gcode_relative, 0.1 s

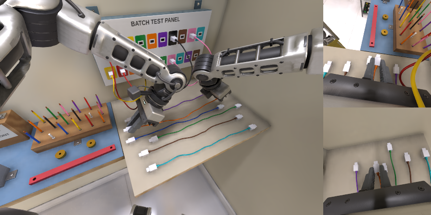R 550 -161 54, 38 -49 -79, -79 -61 0, 15. L 348 148 54, -32 58 -75, 88 48 0, 15. Base. Head 9 46. Camera 120 12 396, 69 11 -71, 15 -99 0

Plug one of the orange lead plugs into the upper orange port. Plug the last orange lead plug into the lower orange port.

T1 G91 G1 X-12.7 Y-5.2 Z11.4 A0.1 B-0.5 C3.6 S0.0
T2 G91 G1 X-9.7 Y-8.6 Z11.7 A0.0 B-0.5 C-3.9 S0.0
